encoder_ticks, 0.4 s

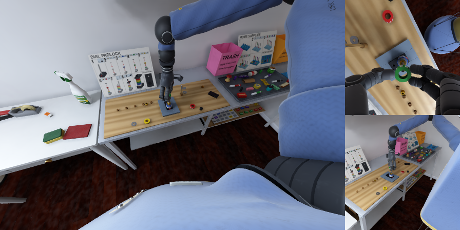R joints 114 31 -116 117 -69 13 23, 666 -107 127, 0 1 -100, -87 49 1, 30, tips 0 -28 158, 15 24 160, -15 25 160. Torso joints 629. Base. Camera 129 -21 637, 60 -13 -79, -21 -98 0
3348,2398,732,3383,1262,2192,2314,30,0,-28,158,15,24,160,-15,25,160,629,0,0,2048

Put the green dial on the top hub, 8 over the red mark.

3311,2396,707,3381,1288,2146,2304,15,0,-25,157,15,22,159,-15,22,159,629,0,0,2048
